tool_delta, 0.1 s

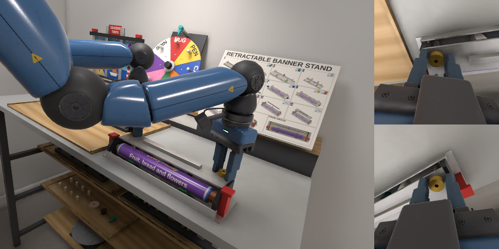R 130 260 461, 0 100 1, 59 0 -81, 32. L -126 259 636, 0 100 0, 59 0 -81, 32. Base. Camera 1258, 5 32 95, 99 -15 0

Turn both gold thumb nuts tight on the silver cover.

R500500500499500446500 L499500501500500446500 B500500500
